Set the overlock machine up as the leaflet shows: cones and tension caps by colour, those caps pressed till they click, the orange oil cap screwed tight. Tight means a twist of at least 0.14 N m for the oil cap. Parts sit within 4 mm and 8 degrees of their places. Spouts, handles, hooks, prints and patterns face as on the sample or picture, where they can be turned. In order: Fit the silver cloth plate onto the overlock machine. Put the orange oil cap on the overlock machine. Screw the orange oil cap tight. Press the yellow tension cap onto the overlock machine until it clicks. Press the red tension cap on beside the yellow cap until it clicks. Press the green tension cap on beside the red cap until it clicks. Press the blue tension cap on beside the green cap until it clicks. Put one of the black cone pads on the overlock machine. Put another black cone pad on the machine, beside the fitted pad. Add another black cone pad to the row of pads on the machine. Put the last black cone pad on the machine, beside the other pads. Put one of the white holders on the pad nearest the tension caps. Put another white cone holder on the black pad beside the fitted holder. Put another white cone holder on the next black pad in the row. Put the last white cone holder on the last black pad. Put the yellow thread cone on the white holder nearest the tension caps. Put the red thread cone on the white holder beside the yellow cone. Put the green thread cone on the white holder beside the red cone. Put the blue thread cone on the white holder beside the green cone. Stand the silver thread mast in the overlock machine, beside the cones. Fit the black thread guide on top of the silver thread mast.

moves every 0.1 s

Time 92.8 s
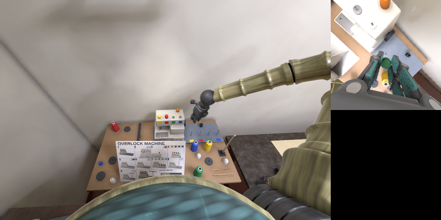C547 R552669388490598518588500547023e640537333 E487546

R454480520501518500500
R451488514500518500500
R449495510500518500500
R451500507501516500500
R456502504501514501500
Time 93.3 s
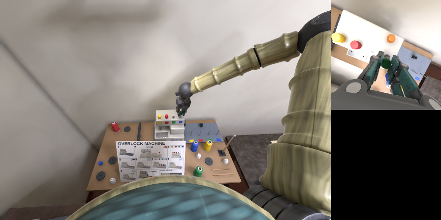C547 R526664396498598521599499515023e613530350 E487546

R469507502500509501500
R483510500500505501500
R494509500
R499505500
hold
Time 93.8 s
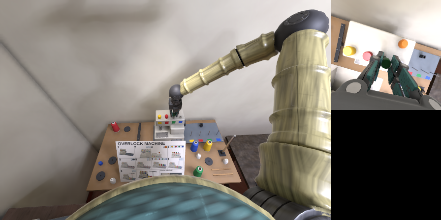C547 R517668397499598521600500505023e603532355 E487546

hold
hold
hold
hold
hold
hold
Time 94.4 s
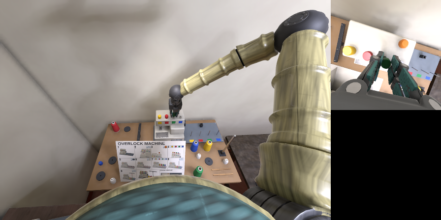C547 R517668397499598521600500506023e603532356 E487546

hold
hold
R499503500e502504501
R499507500
R500508500
R499507500
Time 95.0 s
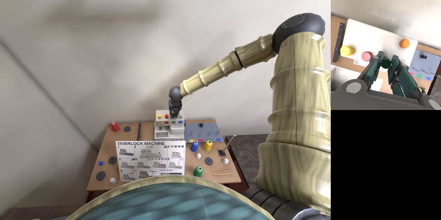C547 R517670397499598521600500506023e603533356 E487546

R499509499
R500510499
R500511499
R500510499
R500512499
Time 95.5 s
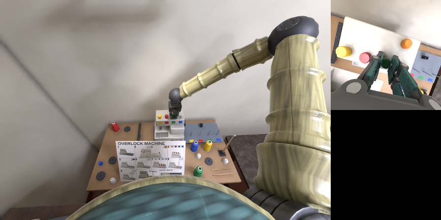C547 R517673398499598522600500506023e602535358 E487546

R500513499
hold
hold
R500509499
R500504499
R500501499
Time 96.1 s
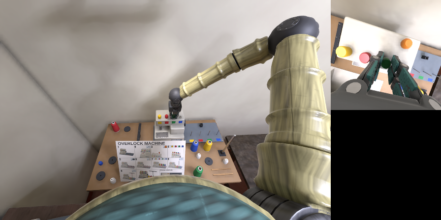C547 R517673397499598521600500506023e602535358 E487546

R500498498
hold
hold
R500498498500500500511
hold
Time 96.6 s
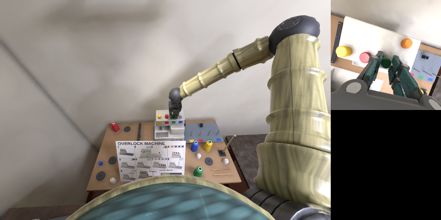C547 R517673397499598521600500505033e602535357 E487546

R500498499
hold
R499495500
R499486500
R496481492
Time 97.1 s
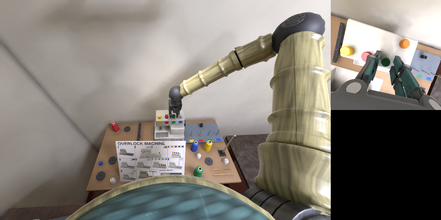C547 R517669396499598521600500505034e603533356 E487546

R491481479
R485483467499500500503
R479485458498500499500e491488498
R476487455498500499500
R474489453498500500500
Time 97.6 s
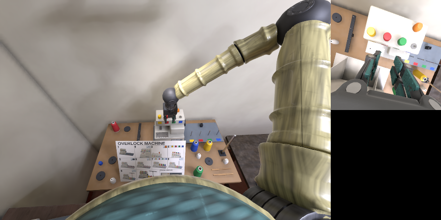C547 R507660376499598519600500505037e599525354 E487546

R471490454498500500504
R470492455498500500500
R467493456498500500500
R465495458497500500500
R462498460497500500504e458499510
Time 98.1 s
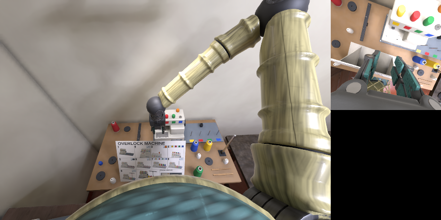C547 R490656352500599516600500505044e581520357 E487546

R459499462e454502510
R457500465498500500500
R455501468
R452500472498500501503
R450501475497500501500
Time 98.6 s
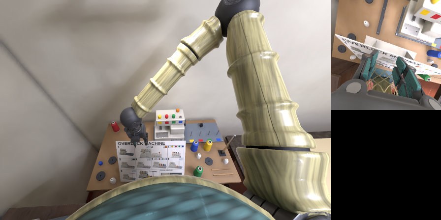C547 R465656334500599513600499505048e553520361 E487546

R450501479
R448501483498500501500
R447501487
R446501491498499500500
R445502494
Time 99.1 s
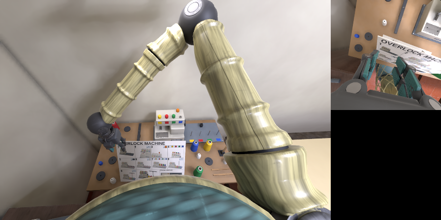C547 R436657326500600509600499506048e526526360 E487546

R446505497498500501500
R448511500498500501500
R451519503498500501500
R457529505
R464539506499500501500
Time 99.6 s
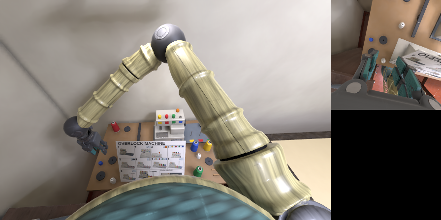C547 R409668327500600506600499505048e504540358 E487546

R470545506499500501500
R475548506499500501500
R478550507499500501500
R479550507499500501500
R479550507499500500500
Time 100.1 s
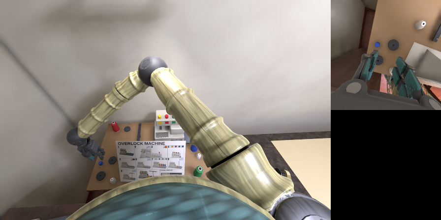C547 R395694329501600502600499505048e490564357 E487546

R479550507499500501500
R480548508499500501500
R481546508
R485539506500500501500
R491530505e498535496
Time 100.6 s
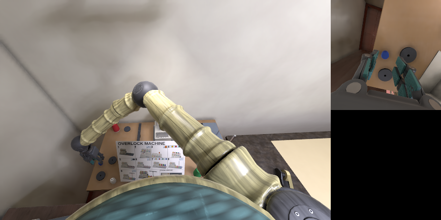C547 R385718332501600500600500505048e481588352 E487546

R497519503e506531501
R501510502e506520502
R501504502e505513502
R500501501500500500500e505511502
R501501500e505508502
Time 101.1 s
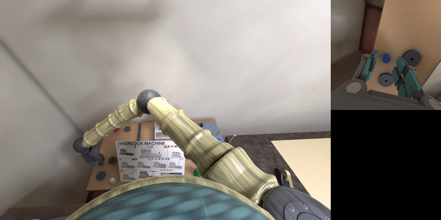C547 R385722333500600500600500505048e484599352 E487546

hold
hold
hold
R500507500
R500514500
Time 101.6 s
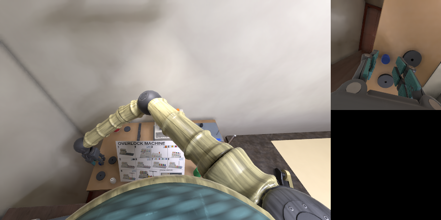C547 R385724333500600500600500505048e484601352 E487546

R500517500
R500516500
R501511500
R501505500
R500501500
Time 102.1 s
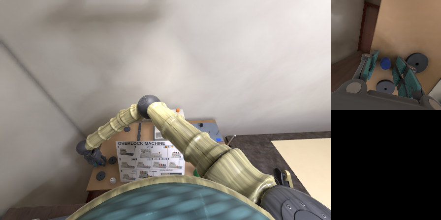C547 R385730333500600500600500505048e484606351 E487546

hold
R500500500500500500464
hold
hold
hold
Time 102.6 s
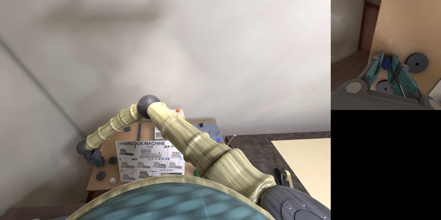C547 R385730333500600500600500505022e483606351 E487546

R500498500
R500490500
R502481501
R508472508
R515465515
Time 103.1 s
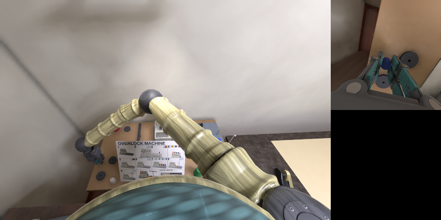C547 R387720335500600501600500505022e486600354 E487546

R519459520
R521458521
R522457521
R523457522
R525458523
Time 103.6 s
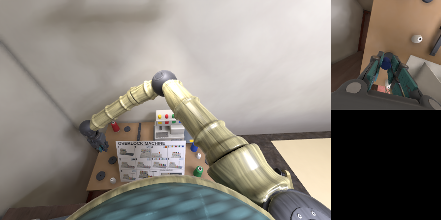C547 R399697347500600500600500505022e501582363 E487546

R527461524
R531465525
R533468527
R536473528
R539479529
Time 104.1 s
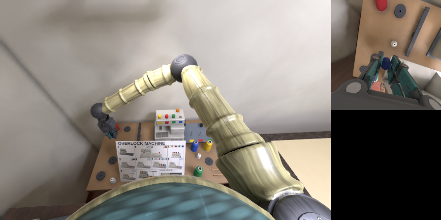C547 R417679362500600500600500505022e522568370 E487546

R542483529
R543485528
R544485526
R545485525
R545486524
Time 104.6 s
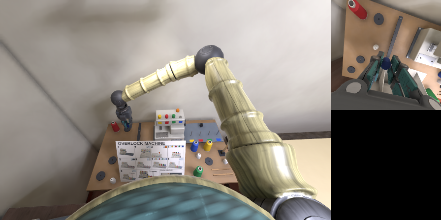C547 R441671377500600500600500505022e547560373 E487546

R546486523
R546486521
R547486520
R548488518
R549488517
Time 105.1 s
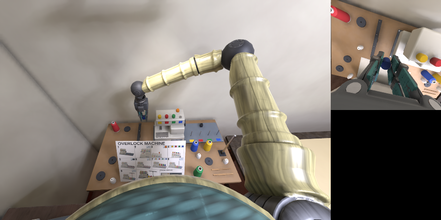C547 R468664388500600500600500505022e572555371 E487546

R550489515
R551492513
R552495512
R552497511
R552499510
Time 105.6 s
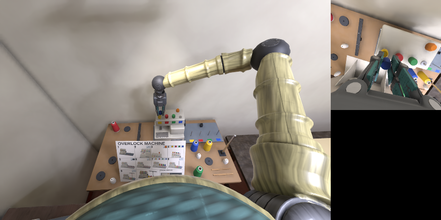C547 R496661395500600500600500505022e598552364 E487546

R552500508
R552503506
R551506504
R547508504
R541509503
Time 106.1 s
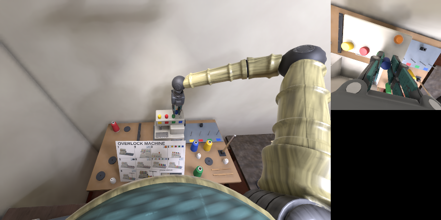C547 R524664398500600500600500505022e621554354 E487546

R528512501e521510489
R515514501
R505511501
R500505500
hold
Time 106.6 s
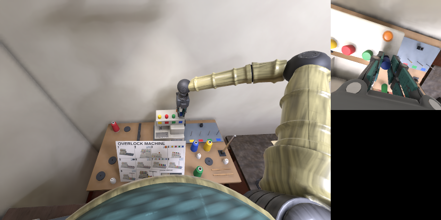C547 R530669398500600500600500505022e627558351 E487546

hold
hold
hold
hold
hold
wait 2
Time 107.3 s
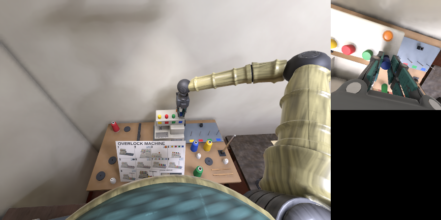C547 R530669398500600500600500505022e627558351 E487546

hold
R500504499
R500507499
R499508500
R499507500
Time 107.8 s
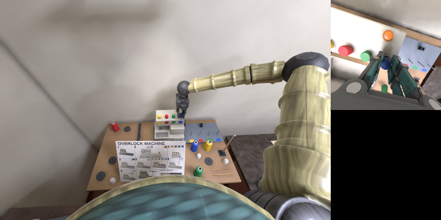C547 R530672398500600500600500505022e626559352 E487546

R500508500
R500510500
R500510500
R500511499
R500512499
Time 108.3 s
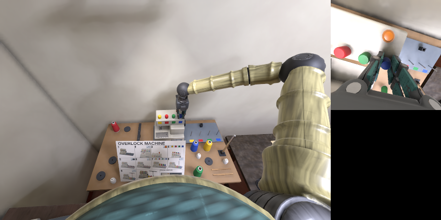C547 R530674399501600500600499505022e625560354 E487546

R500513499
hold
hold
R500509499
R500505499
R500501499
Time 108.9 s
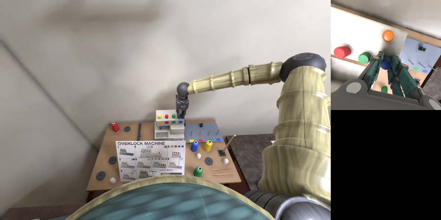C547 R530674399500600500600500505022e625560353 E487546

R500499499
R500498499
hold
hold
R500498499500500500512
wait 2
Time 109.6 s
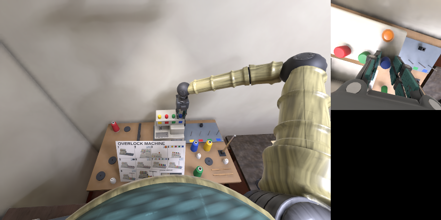C547 R530674398501600500600499505034e625559352 E487546

hold
R499495500
R499485500500499500500
R504479493500498500509
R514480482500497500500
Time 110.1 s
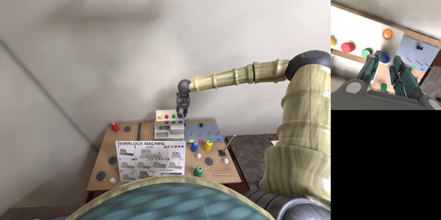C547 R532667396500600500600500507039e628557350 E487546

R523488471500496500523
R530496464500495500500e537505471
R533506461500495500515
R533516461499495500500
R530523462499495500513
